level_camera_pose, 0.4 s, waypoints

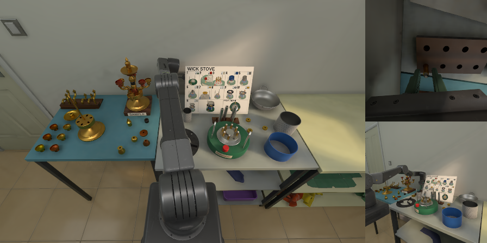R -101 742 918, -20 98 -6, 29 0 -96, 25. Base. Head 0 48. Camera 1575, 0 75 67, 100 0 0
R475686480480598494529500404025 B500500500 E500500

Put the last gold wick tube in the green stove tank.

R475687480480598494529500404019
